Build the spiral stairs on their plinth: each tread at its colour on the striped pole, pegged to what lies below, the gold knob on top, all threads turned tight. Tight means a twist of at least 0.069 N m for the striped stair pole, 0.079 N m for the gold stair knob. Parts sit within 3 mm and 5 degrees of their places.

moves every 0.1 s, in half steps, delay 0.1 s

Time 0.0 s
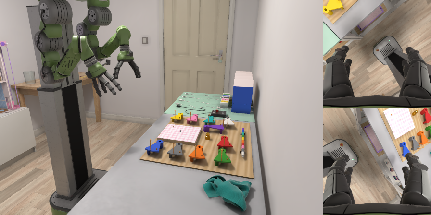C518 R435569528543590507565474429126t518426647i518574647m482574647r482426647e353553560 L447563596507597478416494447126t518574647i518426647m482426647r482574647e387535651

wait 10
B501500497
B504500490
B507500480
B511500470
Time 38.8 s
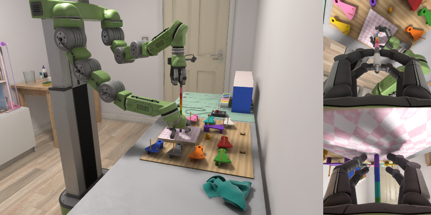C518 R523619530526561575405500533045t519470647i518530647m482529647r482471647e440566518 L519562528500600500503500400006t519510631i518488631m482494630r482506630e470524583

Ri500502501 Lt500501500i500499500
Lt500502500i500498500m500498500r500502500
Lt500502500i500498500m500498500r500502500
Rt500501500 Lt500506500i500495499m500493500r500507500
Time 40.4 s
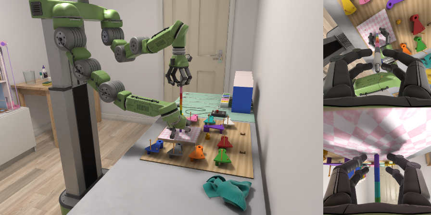C518 R523619530526561575406500533045t518470647i518530647m482529647r482471647e440566518 L520563525500600500581500442020t519518631i518482630m482483631r482517631e471517581

L518500496500388500500e514492493
L518498500500388500500e513492496
Ri500501501 L517498503499390498500e513496498
Rt501501500 L516500505499390498500e512498501
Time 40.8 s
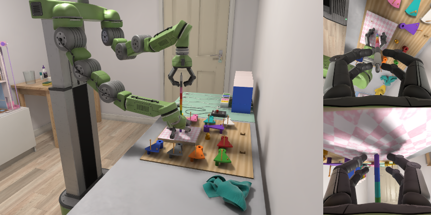C518 R523619530526561575406499533045t518470647i518530647m482529647r482471647e440566518 L524562524500600500598500522020t519518631i518482630m482483631r482517631e473515580

L514500511500388500500e511496504
L513500513500388500500e509498504
L510500515500390500500e506502508
L506500517500390500500e504504509
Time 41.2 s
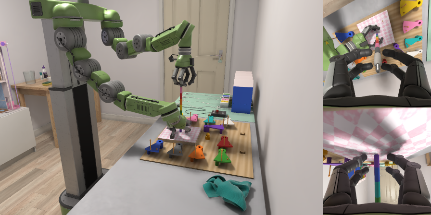C518 R523619530526561575406500533045t518470647i518530647m482529647r482471647e440566518 L527562526500600500549500587020t519518631i518482630m482483631r482517631e475515581

L504500518500388500500e501506511
L501500520500388500500e499508512
L496500520500390500500e497508513
L493500517500390500500e495508512
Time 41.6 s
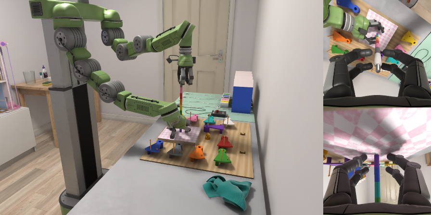C518 R523619530526561575405500533045t519470647i518530647m482529647r482471647e440566518 L527562530500600500468500595020t519518631i518482630m482483631r482517631e474517584

L490500516500390500500e494508510
Rt500502500 L487500515500388500500e492508511
L486500512500388500500e491510509
Ri500500501 L484500508500388500500e491508504
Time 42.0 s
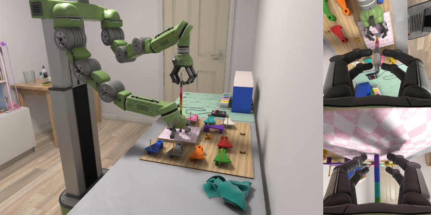C518 R523619530526561575406500533044t518470647i518530647m482529647r482471647e440566518 L525562533500600500409500540020t519518631i518482630m482483631r482517631e472519586

L484500504500388500500e491504504
Rt501501500 L482500500500388500500e492504502
L483502497500388500500e493506499
R494518505 L486500494500396500500e495496498
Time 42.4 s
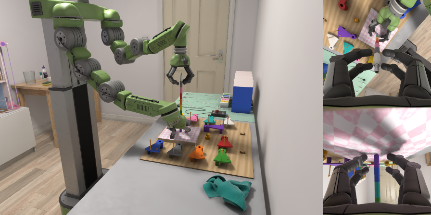C518 R523619530526561575406500533044t518470647i518530647m482529647r482471647e440566518 L521562533501600500409501459020t519518631i518482630m482483631r482517631e469520587

L491500496500436500500
L497500499498478501500
hold
L501500502500500500500
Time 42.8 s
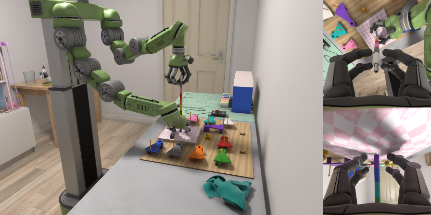C518 R523619530526561575405500533044t518471647i518530647m482529647r482471647e440565518 L520563532500600500424500435020t519518631i518482630m482483631r482517631e469519587

hold
hold
Rt501500500 L503498501
L504498503t500497500i500503500m500503500r500497500
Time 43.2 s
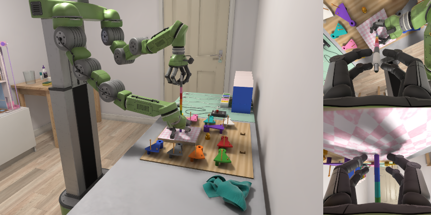C518 R523619530526561575405500533044t518471647i518530647m482529647r482471647e440565518 L520562532501600500424500435020t519518631i518482630m482483631r482517631e469519587

Lt500494500i500505500m500505500r500495500
Lm500505500r500495500
Ri500499501 Lt500496500i500505500m500505500r500495500
Lt500501500i500505500m500505500r500495500
